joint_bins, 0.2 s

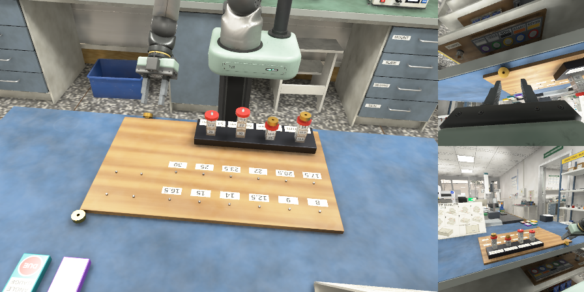R joints 32 31 -17 143 -54 -46 24, 401 -242 57, 70 -6 -71, 17 98 9, 42. Torso joints 504. Base. Camera 1186 -27 579, -76 -2 -65, -6 100 5

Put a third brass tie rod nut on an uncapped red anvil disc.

141 144 123 126 116 97 101 97 128 128 128 128
